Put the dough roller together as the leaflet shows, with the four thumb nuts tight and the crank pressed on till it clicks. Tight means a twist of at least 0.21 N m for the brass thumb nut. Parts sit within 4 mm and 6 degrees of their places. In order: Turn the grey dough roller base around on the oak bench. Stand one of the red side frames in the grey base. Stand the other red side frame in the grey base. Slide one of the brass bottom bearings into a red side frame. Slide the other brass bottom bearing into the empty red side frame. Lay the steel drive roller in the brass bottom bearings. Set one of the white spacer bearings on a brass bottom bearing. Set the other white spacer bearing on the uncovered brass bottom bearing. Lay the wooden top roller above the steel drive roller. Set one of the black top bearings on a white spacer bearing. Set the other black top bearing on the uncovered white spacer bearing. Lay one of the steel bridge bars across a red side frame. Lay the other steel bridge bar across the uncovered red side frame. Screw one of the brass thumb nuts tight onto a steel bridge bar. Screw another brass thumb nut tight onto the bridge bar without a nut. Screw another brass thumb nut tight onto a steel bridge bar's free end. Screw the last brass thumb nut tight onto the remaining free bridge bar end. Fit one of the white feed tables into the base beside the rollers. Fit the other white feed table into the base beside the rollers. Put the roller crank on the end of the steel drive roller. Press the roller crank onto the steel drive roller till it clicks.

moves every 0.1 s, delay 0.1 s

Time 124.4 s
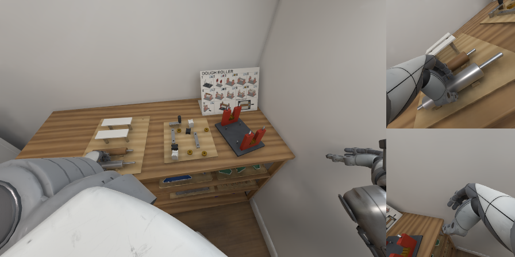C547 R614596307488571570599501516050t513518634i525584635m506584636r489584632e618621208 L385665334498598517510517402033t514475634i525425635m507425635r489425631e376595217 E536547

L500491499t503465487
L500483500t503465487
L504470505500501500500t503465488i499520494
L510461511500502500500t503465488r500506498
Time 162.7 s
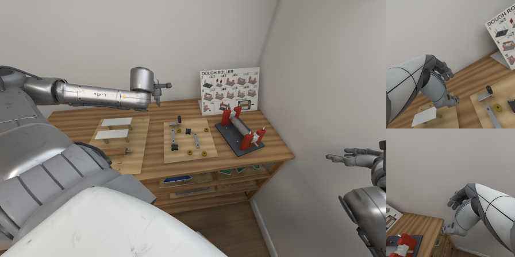C547 R614596307488570570599501516050t513518634i525584635m506584636r489584632e618621207 L451607396502598520519520404052t513483634i525415635m507414636r488415631e375551320 E536547

L441513497502501502500
L442517491502502503500
L448520483502502503500e480523450
L457523475503501502500e484521450
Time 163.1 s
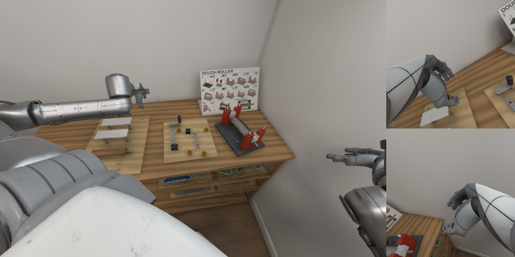C547 R614596307488570570599501516050t513518634i525584635m506584636r489584632e618620207 L429612394501598522516522404052t513483634i525415635m507414636r488415631e364562301 E536547

L463526469502501501500
L466529465502501501500
L467529464e494520447
L468529464501501501500e496515447
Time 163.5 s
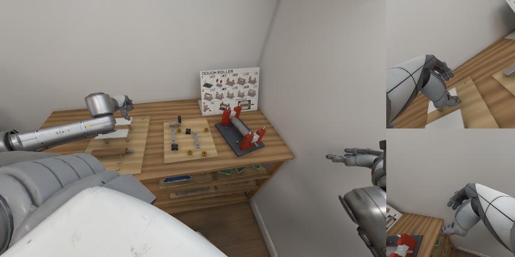C547 R614596307488570570599501516050t513518634i525584635m506584636r489584632e618621207 L412623383499597525514525404052t513483634i525415635m507414636r488415631e358571279 E536547

L468529464501501501500e499512448
L468529463501501501500
L468529463501501501500
L469529463501501501500
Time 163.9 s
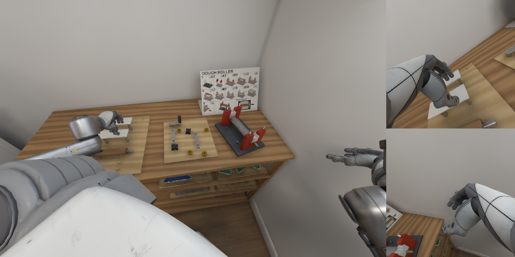C547 R614596307488571570599501516050t513518634i525584635m506584636r489584632e618621207 L399635369498596527512527404052t513483634i525415635m507414636r488415631e358577256 E536547

L469529464501501501500
L472525468501501501500e511508460
L477520474501501501500e510506469
L487512484e506503482
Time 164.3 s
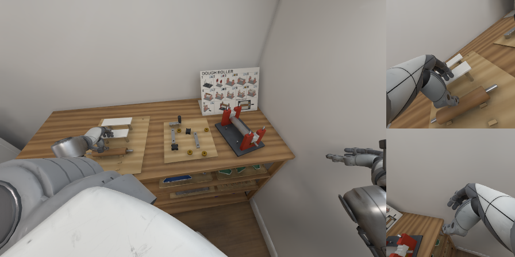C547 R614596307488570570599501516050t513518634i525584635m506584636r489584632e618621207 L386648354497596528509529405052t513483634i525415635m507414636r488415631e364583234 E536547

L495504493
hold
hold
hold
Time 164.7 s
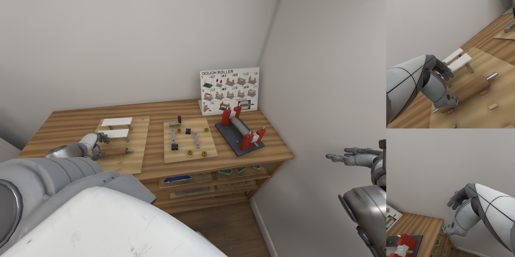C547 R614596307488571570599501516050t513518634i525584635m506584636r489584632e618621207 L383650351497596529509529405052t513483634i525415635m507414636r488415631e364583232 E536547

hold
L501499499
hold
L501498499
hold
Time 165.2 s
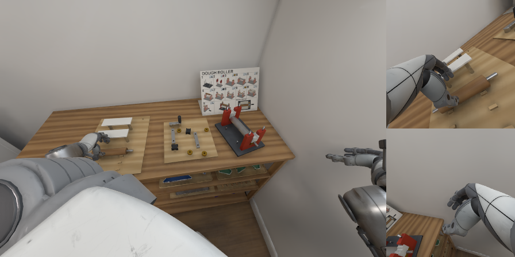C547 R614596307488571570599501516050t513518634i525584635m506584636r489584632e618621207 L383650351497596528509529405052t513483634i525415635m507414636r488415631e364583232 E536547

hold
hold
L501510500
L501521502501500499500
L500527503
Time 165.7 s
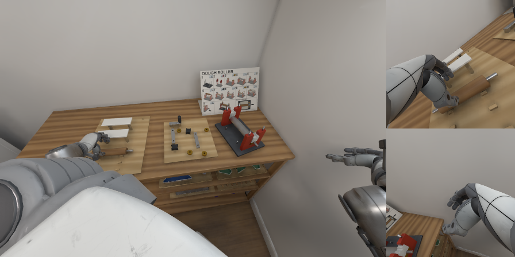C547 R614596307488570570599501516050t513518634i525584635m506584636r489584632e618621207 L384651352497596528509529405052t513483634i525415635m507414636r488415631e365584233 E536547

L500527503
L500523502
L500516501
L500508500
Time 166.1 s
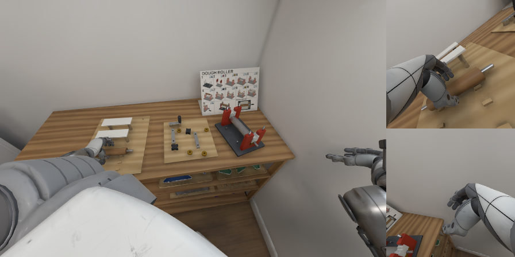C547 R614596307488571570599501516050t513518634i525584635m506584636r489584632e618621207 L384662353498596529509529405052t513483634i525415635m507414636r488415631e369595233 E536547

L500502499
hold
hold
L500499499t501496500i500504500m500504500r500504500
L500500499t501494500i500505500m500506500r500505500
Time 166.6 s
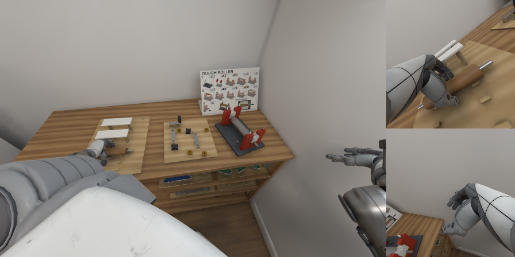C547 R614596307488571570599501516050t513518634i525584635m506584636r489584632e618621207 L384664354497596529509529405052t513483634i525415635m507414636r488415631e370597233 E536547

Li500505500m500506500r500505500
Lt501496500i500505500m500506500r500505500
Lt500497500i500505500m500506500r500505500
Lt500497500i500505500m500506500r500505500
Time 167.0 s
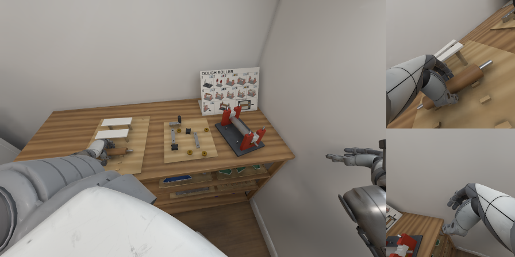C547 R614596307488571570599501516050t513518634i525584635m506584636r489584632e618621207 L384665354497596529509529405040t514477634i525421635m507422636r488421632e370597233 E536547

Lt500501500i500502500m500500499r500505500
Lt501490498i499504499m500503498r500505500
Lt502478495i499510498m499506498r500503499
Lt503470492i498514496m499508498r500505498
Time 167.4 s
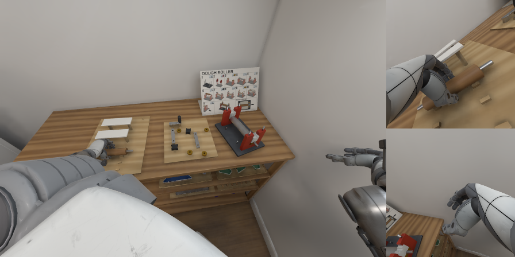C547 R614596307488571570599501516050t513518634i525584635m506584636r489584632e618621207 L384665354497596529509529405037t514478634i525424635m507424635r488425632e370597233 E536547

Lt502472492
L500497498t502472492i499516496m500510498r500505499
L500490498t502472492
L501481498t502472492m500509497
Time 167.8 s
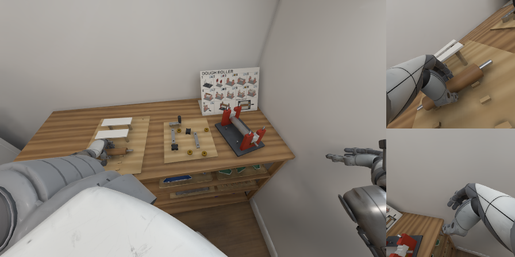C547 R614596307488571570599501516050t513518634i525584635m506584636r489584632e618621207 L384665353497596529509529405034t514475634i525425635m506425635r488425631e370597233 E536547

L506469499500501500500t502471491i498515496
L513460501500503500500t502471491e482466508
L525457508499505500500t502471491i498514496
L536459514498507500500t502471491
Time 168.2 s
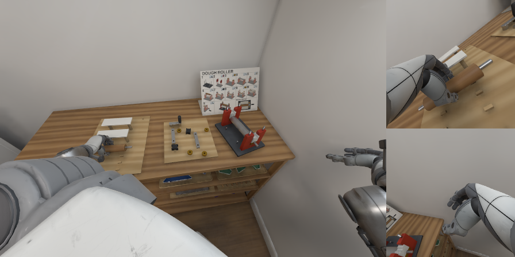C547 R614596307488571570599501516050t513518634i525584635m506584636r489584632e619621207 L386654354498596529508529405034t514476634i525426635m507425636r488426632e366588234 E536547

L547462521498510500500t502471491
L553464525498512500500t502471491i499515496
L556465527498512501500t502471491e488469563
L557466526497512501500t502471491e493467567
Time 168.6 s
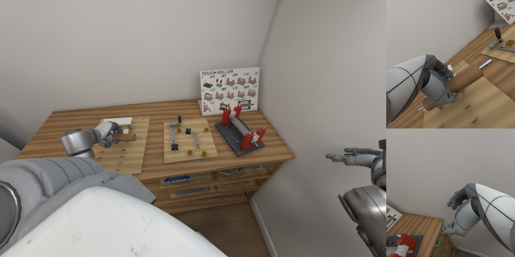C547 R614596307488571570599501516050t513518634i525584635m506584636r489584632e618621207 L404639362502597526495526404034t514476634i525425635m506425636r488426632e358575251 E536547

L558469521497512500500t502471491e499468565
L560473516497512500500t502471491
L564479509498513500500t502471491
L567483504498513501500t502471491
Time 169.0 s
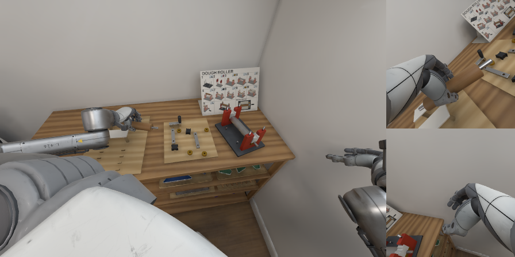C547 R614596307488571570599501516050t513518634i525584635m506584636r489584632e618621207 L428628372505598521479522405034t514476634i525426635m506425636r488426632e357563277 E536547

L569487501498513501500t501471491e521481564
L569489499497513501500t501471491e528478567
L564491497497512500500t501471491e531473562
L556490497498511500500t501471491e530486550
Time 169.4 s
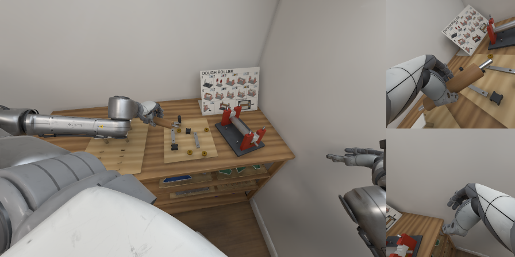C547 R614596307488571570599501516050t513518634i525584635m506584636r489584632e618620207 L456623373506598516461518409034t514476634i525426635m506425636r488426632e365555304 E536547

L553490496498510500500t501471491e526519538
L558490493498512501500t501471491e527552534
L565490489497515501500t501471491e538555539
L569489487497516501500t501471491
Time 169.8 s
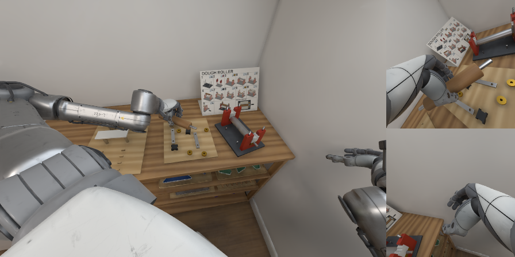C547 R614596307488571570599501516050t513518634i525584635m506584636r489584632e618621207 L478620372507599512448514416034t514476634i525426635m506425636r488426632e376561321 E536547

L571488486497516501500t501471491
L571488488498516502500t501471491
L569490493498516502500t501471491
L567493502498515501500t501471491
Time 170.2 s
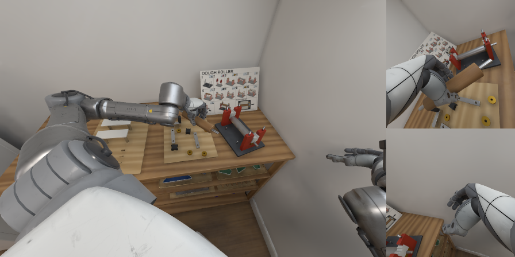C547 R614596307488571570599501516050t513518634i525584635m506584636r489584632e618621206 L507617367506600506430508429034t514476634i525426635m506425636r488426632e397577339 E536547

L565496512498513501500t501471491
L564499522499511501500t501471491
L564502528499510501500t501471491
L563503531499510501500t501471491
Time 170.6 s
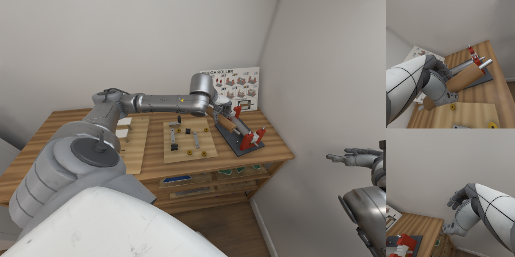C547 R614596307488571570599501516050t513518634i525584635m506584636r489584632e618621207 L533617372503600502417504444034t514476634i525425635m506425636r488426632e423583351 E536547

L561504530500509500500t501471491
L554506528500508500500t500471491
L545511523500507500500t500471491
L532516517500505499500t500471491
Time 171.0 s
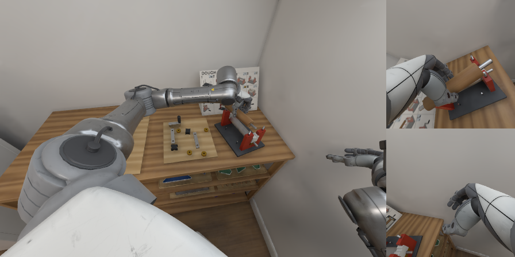C547 R614596306488571570599501516050t513518634i525584635m506584636r489584632e617621206 L558620384500600500410500456034t514476634i525425635m506425636r488426632e448583357 E536547

L519521511501502499500t500471491
L506522506t500471491
L500518503t500471491
L497510500t500471491
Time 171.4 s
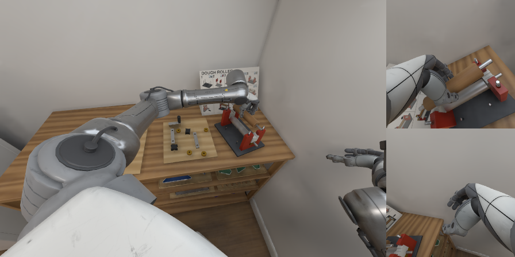C547 R613596306488571570599501516050t513518634i525584635m506584636r489584632e617621206 L568628389499600500408499461034t514476634i525425635m506425636r488426632e459585356 E536547

L498502500t500471491
Lt500471491
Lt500471491
L499498499t500471491
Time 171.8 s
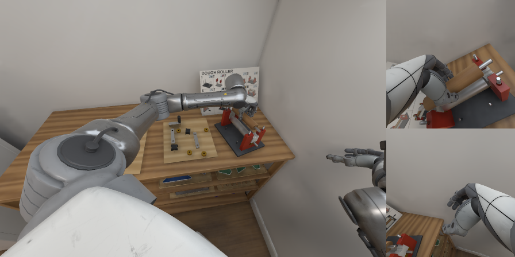C547 R614596306488570570599501516050t513518634i525584635m506584636r489584632e617621206 L567631389500600500408500460034t514476634i525425635m506425636r488426632e459587355 E536547

Lt500471491
L498498499t500471491m500508498
Lt500471491
Lt500471491
Lt499471491
Lt499471491
Lt499471491
L499502499501501500500t499471491
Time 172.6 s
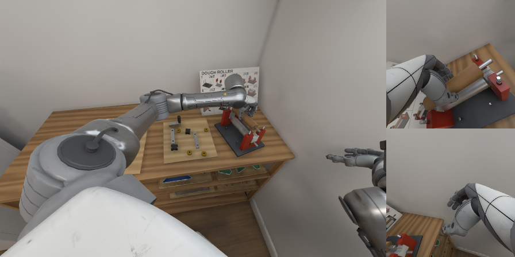C547 R614596306488570570599501516050t513518634i525584635m506584636r489584632e617621206 L567631389500600500408500460034t514476634i525425635m507425636r488426632e458588355 E536547

L500509500502502501500t499471491
L500517500502502501500t499471491
L501520499t499471491
L500518499501501500500t499471491
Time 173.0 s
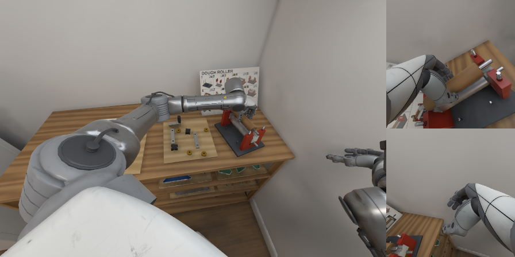C547 R614596306488570570599501516050t513518634i525584635m506584636r489584632e617621206 L567636390499600502407500462034t514476634i525425635m507425636r488426632e459589354 E536547

L500512498t499471491
L499505499501500500500t499471491
Lt499471491
Lt499471491
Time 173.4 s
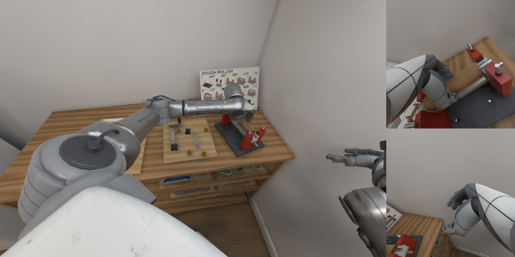C547 R613596306488570570599501516050t513518634i525584635m506584636r489584632e617621206 L568642390499600503407500462034t514476634i525425635m507425636r488426632e460592353 E536547

L499498499t499471491
Lt499471491
Lt499471491
Lt499471491
Lt499471491
Lt499471491
Lt499471491
Lt498471491
Lt498471491
Lt498471491
Lt498471491
Lt498471491
Lt498471491
Lt498471491
Lt498471491
Lt498471491
Lt498471491
Lt498471491
Lt498471491
Lt498471491
Lt498471491i499514496
Lt498471491
Lt498471491
Lt498472491
Lt498472491
Lt498472491
L499499499t498482496i499509498m500505498r500503499
L499500499t500497500i500502500m500501500r500501500
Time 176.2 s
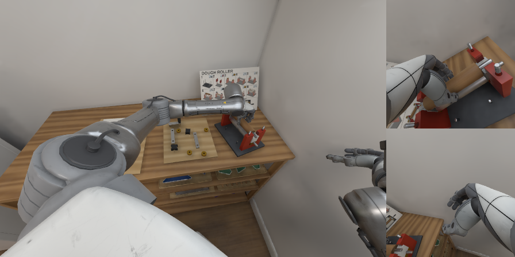C547 R614596306488570570599501516050t513518634i525584635m506584636r489584632e617621206 L567642390499600503407500462034t514476634i525425635m507425636r488425632e460592353 E536547

Lt500501500i500499500m500499500r500499500e503497501
hold
Li500499500m500499500r500499500
Lt500501500i500499500m500499500r500499500
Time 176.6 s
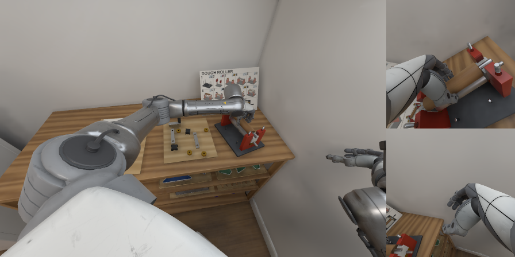C547 R614596307488570570599501516050t513518634i525584635m506584636r489584632e617621206 L567642390499600503407500462038t514478634i525424636m507424636r488424632e460592353 E536547

L500497499t499503500i500496500m500496500r500496500
L500491499t499507500i500493500m500492500r500492500
L499482499i500493500m500492500r500491500
L499471499t500503500m500495499
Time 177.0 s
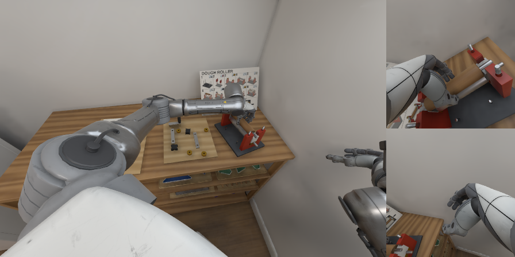C547 R614596307488570570599501516050t513518634i525584635m506584636r489584632e617621206 L568640390499600503407500462048t513483634i525418636m507417636r488418632e460591354 E536547

L499465499m500499499
L500464498
L499469499
L499483499
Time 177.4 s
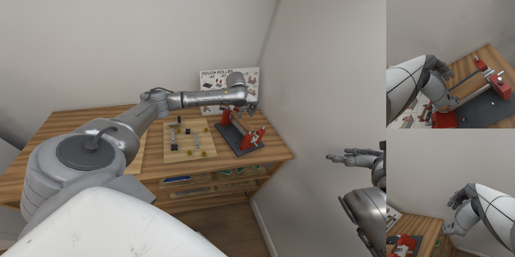C547 R614596307488570570599501516050t513518634i525584635m506584636r489584632e617621206 L568627390499600503407500462053t513484634i525415636m507415635r488414632e459586356 E536547

hold
hold
hold
L484500500499502500500t501497500i499504500m500503500r501503500
L467502501498505499500t501494500i499506500m500505500r501505500
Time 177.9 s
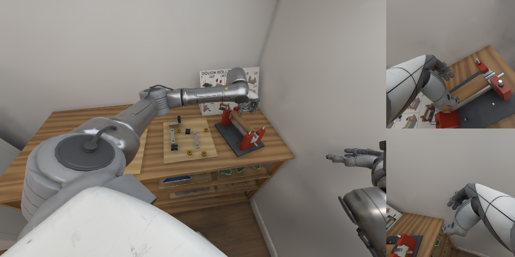C547 R614596307488570570599501516050t513518634i525584635m506584636r489584632e617621206 L568624390499600503407500462053t513484634i525415636m507415635r488414632e459583357 E536547

L450504503497507499500i500506500r500506500
L441505503497509499500t501496500m500505500r500505500
L437507504496510499500i500503500m500501500
L437508504495511499500t501489498i499507498m499503499
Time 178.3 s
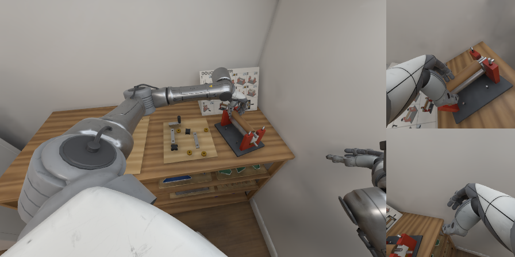C547 R614596306488570570599501516050t513518634i525584635m506584636r489584632e617621206 L550626391500600500404500471041t514478634i525422636m507420635r489420632e442582356 E536547

L438509504495511500500t500499500i500500499m500501500
L438510504495511500500i500498500e459484492
L441513504495511500500t499504501
L444517504496510500500
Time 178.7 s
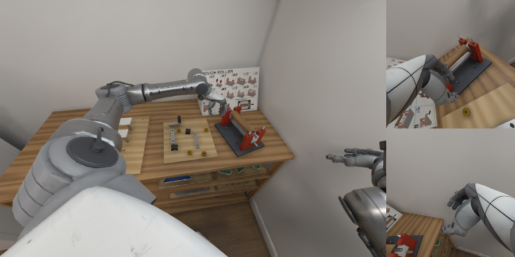C547 R614596307488570570599501516050t513518634i525584635m506584636r489584632e618621206 L525630392501600494401500486036t514475634i525424635m507422635r489421632e422577353 E536547

L448523503496509500500
L452528502497507501500
L457532502497506501500
L460533502498505501500
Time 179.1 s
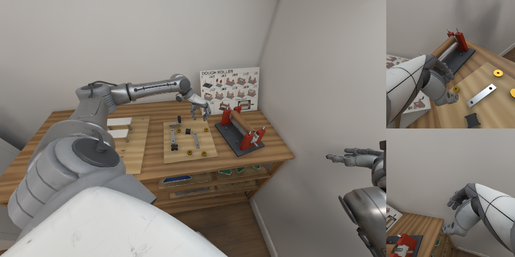C547 R614596307488570570599501516050t513518634i525584635m506584636r489584632e618621206 L504639393500599489400500499038t514476634i525423635m507422635r489421632e410576348 E536547

L466530501498505500500
L473524500
L485513500499502501500
hold
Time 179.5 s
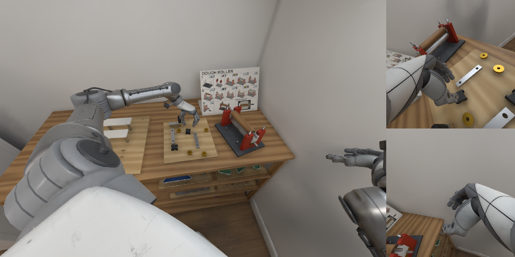C547 R614596307488571570599501516050t513518634i525584635m506584636r489584632e618621206 L490652394500599486400501506038t514476634i525423635m507422635r489421632e406580344 E536547

hold
hold
hold
hold
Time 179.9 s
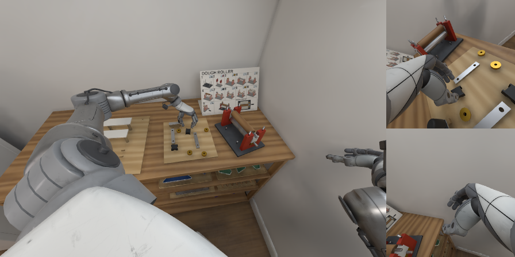C547 R614596307488571570599501516050t513518634i525584635m506584636r489584632e618621206 L488653394499599486400500506038t514476634i525423635m507422635r489421632e407580344 E536547

hold
L501498498
hold
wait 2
L501508499
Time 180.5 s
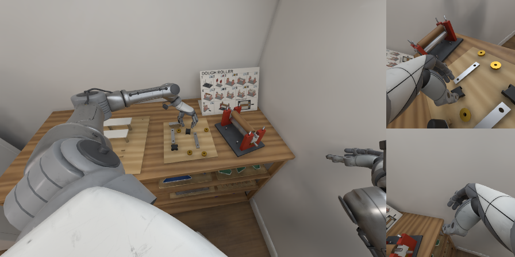C547 R614596307488571570599501516050t513518634i525584635m506584636r489584632e618621206 L488653394499599486400499506038t514476634i525423635m507422635r489421632e407580344 E536547

L501517499501500499500
L501523498
L500521498
L500518498
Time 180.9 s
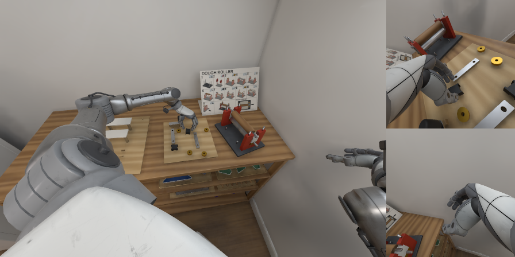C547 R614596307488571570599501516050t513518634i525584635m506584636r489584632e618621206 L489660394499599486400500506038t514476634i525423635m507422635r489421632e408584344 E536547

L500513498
L500507499
hold
hold
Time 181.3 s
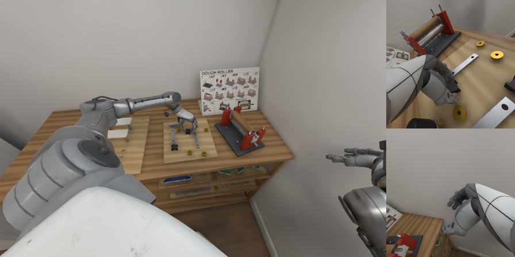C547 R614596307488571570599501516050t513518634i525584635m506584636r489584632e618621206 L489665394500599486400500506038t514476634i525423635m507422635r489421632e410587343 E536547

hold
Lt501496500i500502500m500503500r500504500
L500499498t501494500i500506500m500507500r500506500
Li500509500m500509500r500506500
Lt501496500i500504500m500505500r500506500
L501499499t500500499i500499500m499500500r500506500
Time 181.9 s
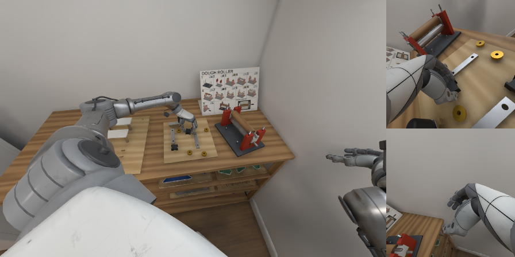C547 R614596307488571570599501516050t513518634i525584635m506584636r489584632e618621206 L489665394499599486400500506027t515472634i525428635m507428635r489427632e410588343 E536547

Lt501490498i500503499m499501499
Lt502482495i499509497m500504498r500503499
Lt502480495i499510497m500505498r500504499
Lt501485496i499508498
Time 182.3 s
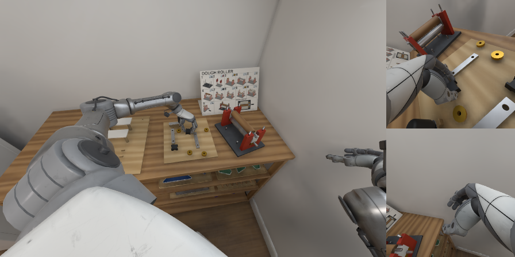C547 R614596307488571570599501516050t513518634i525584635m506584636r489584632e618621206 L489666394499599486400500506025t515470634i525429635m506429635r489431632e410588343 E536547

L500497498t501485496
L500490498t501485496m500504499e499493503
L501481499500499500500t501485496
L506467501500495500500t501485496
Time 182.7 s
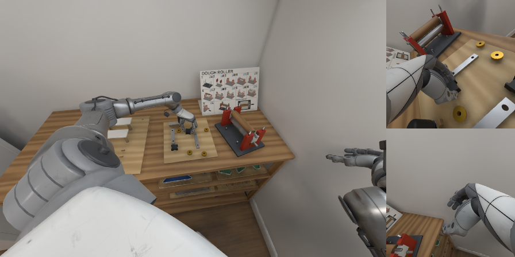C547 R614596307488571570599501516050t513518634i525584635m506584636r489584632e618621206 L489664394499599486400500506024t515470634i525429635m506429635r489432632e409586343 E536547

L512456502500490500500t501485496
L521449505500484500500t501484496i499508498
L528448507500479500500t501482494i499509497m500505498r500504498
L533449508500475500500t501480494i499511497m500506498r500505498
